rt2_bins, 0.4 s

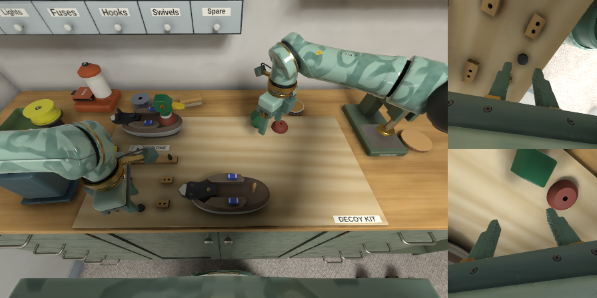R 535 -142 86, 0 0 -100, 70 -71 0, 71. L 300 220 70, 0 1 -100, -96 -27 0, 33. Base. Head 0 54. Camera 131 0 510, 59 0 -81, 0 -100 0

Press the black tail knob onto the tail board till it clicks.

0 166 89 114 128 128 84 91 128 128 128 128 128 128 179 128 128 128 128 128
